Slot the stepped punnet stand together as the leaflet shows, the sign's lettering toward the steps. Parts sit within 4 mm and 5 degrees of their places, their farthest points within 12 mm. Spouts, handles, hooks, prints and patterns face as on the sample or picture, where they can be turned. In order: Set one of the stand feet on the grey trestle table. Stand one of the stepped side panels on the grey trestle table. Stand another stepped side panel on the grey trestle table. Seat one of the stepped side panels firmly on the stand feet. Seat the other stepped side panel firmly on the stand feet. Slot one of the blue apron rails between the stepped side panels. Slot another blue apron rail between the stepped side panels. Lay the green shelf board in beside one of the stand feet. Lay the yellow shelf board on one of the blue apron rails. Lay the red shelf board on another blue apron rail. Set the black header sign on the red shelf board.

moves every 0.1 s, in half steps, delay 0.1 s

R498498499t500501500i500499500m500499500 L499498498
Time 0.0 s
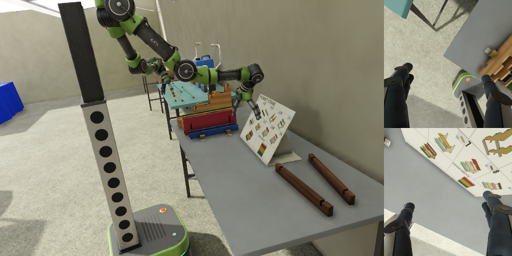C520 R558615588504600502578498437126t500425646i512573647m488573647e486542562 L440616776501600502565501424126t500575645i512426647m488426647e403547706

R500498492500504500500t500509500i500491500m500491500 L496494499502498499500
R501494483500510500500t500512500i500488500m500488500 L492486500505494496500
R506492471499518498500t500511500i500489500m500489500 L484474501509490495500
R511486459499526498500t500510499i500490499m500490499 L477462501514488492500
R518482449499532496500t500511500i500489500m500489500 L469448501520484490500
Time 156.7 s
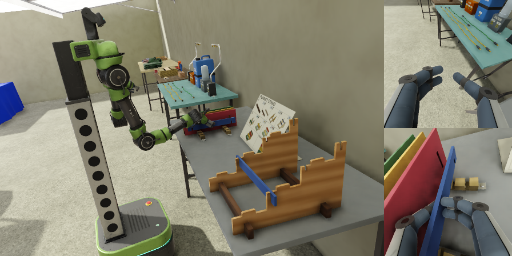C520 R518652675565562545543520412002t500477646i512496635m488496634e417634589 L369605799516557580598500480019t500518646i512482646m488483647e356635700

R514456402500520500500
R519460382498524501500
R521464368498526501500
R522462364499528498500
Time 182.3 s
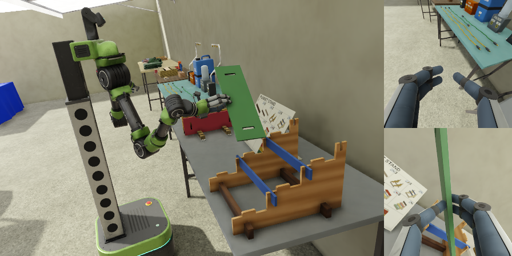C520 R527579521599489513500422437002t500490644i512510646m488509646e426628549 L369604799516557580598500480019t500518646i512482646m488483647e356635700

R458580381463510494500
R454584387463506496500
R448588390463504496500
R446592395463502496500
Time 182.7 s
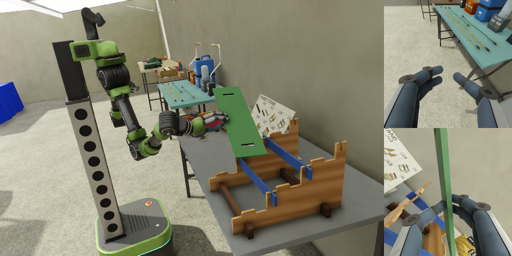C520 R521593501599489511495411455002t500490644i512510646m488509646e421628546 L369604799516557580598500480019t500518646i512482646m488483647e356635700

R443598400464500498500
R441602407464498498500
R440606411465496500500
R441610420465494500500
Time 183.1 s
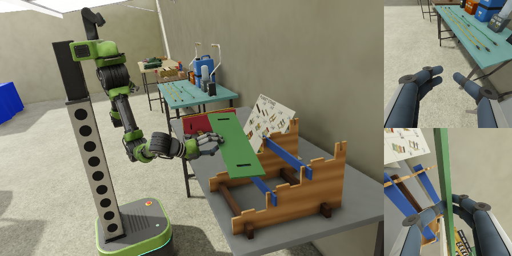C520 R512610485598490514494404474002t500490644i512510646m488509646e417628543 L369604799516557580598500480019t500518646i512482646m488483647e356635700

R445614427466492500500
R459614441470492497500
R476608455474492497500
R503590476480494497500t500524487i500474485
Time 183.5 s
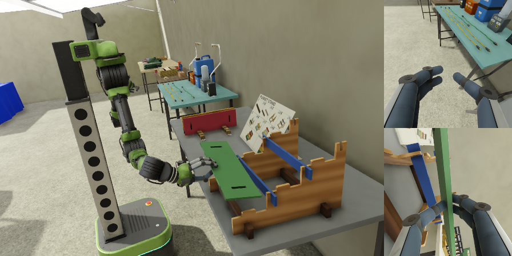C520 R504629473598492520494400492002t500490644i512510646m488510646e415626538 L369604799516557580598500480019t500518646i512482646m488483647e356635700

R523572493
R535552504
R533536507
R523520506
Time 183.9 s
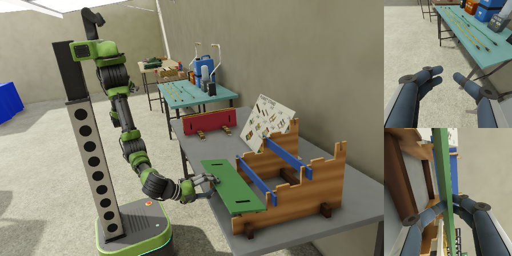C520 R507642471597493523493400499002t500490644i512510646m488510647e417625537 L369604799516557580598500480019t500518646i512482646m488483647e356635700

hold
hold
hold
hold
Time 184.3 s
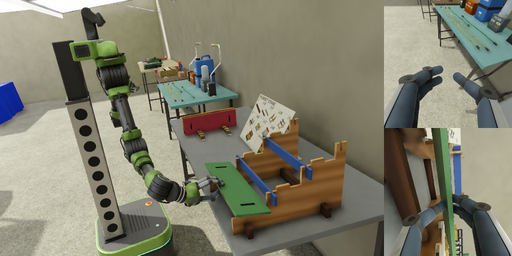C520 R509644471597493523493400499002t500490644i512510646m488510647e418625537 L369604799516557580598500480019t500518646i512482646m488483647e356635700

hold
hold
R497496505
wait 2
Rt500523488m500474485
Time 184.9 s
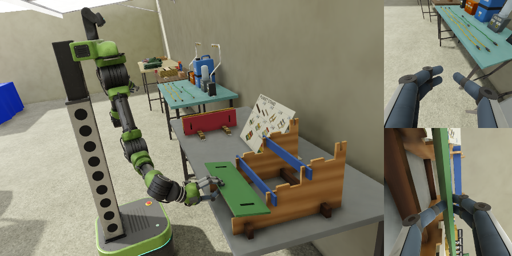C520 R509644472597494523494400499002t500490644i512510646m488510647e418625537 L369604799516557580598500480019t500518646i512482646m488483647e356635700

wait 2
R502500501498500501500
R504504501499500502500
R508508500497500505500
R508510500498500507500
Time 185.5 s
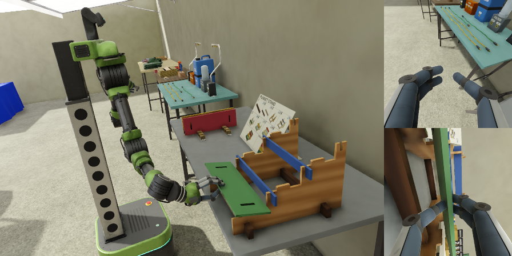C520 R510645472597495523495400500002t500490644i512510646m488509646e418625537 L369604799516557580598500480019t500518646i512482646m488483647e356635700

R506512498
R501514498
R499510498
R496506499
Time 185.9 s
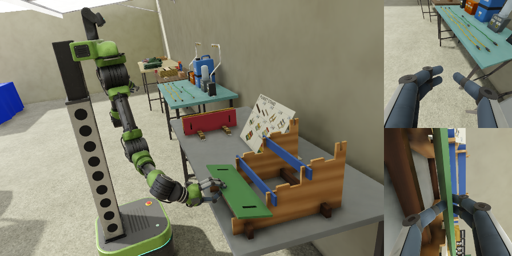C520 R511647471597498523498400500002t500490644i512510646m488509646e419624536 L369604799516557580598500480019t500518646i512482646m488483647e356635700

hold
hold
hold
hold
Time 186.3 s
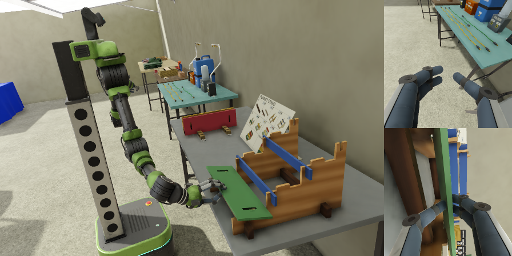C520 R511648471597498523498400500002t500490644i512510646m488509647e419624536 L369604799516557580598500480019t500518646i512482646m488483647e356635700

R496500501499500502500
R496504499499500504500
R494508500498500507500
R494510500497500509500
R494512500497500509500
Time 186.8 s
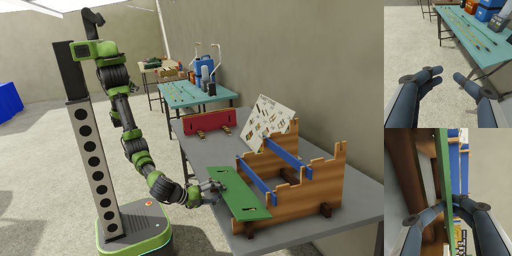C520 R510649471597502523502400502002t500490644i512510646m488509646e419624536 L369604799516557580598500480019t500518646i512482646m488483647e356635700

R494514500497500511500
R496514499497500509500
R496512501497500509500
hold
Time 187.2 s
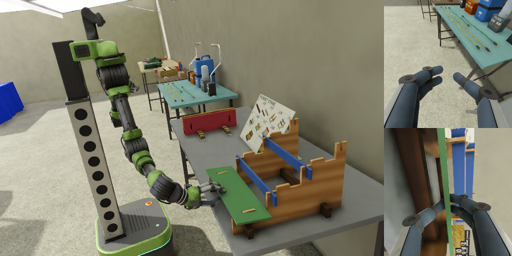C520 R510652471597507523507400503002t500489645i512509646m488508646e419624536 L369604799516557580598500480019t500518646i512482646m488483647e356635700

hold
R498500501
hold
hold
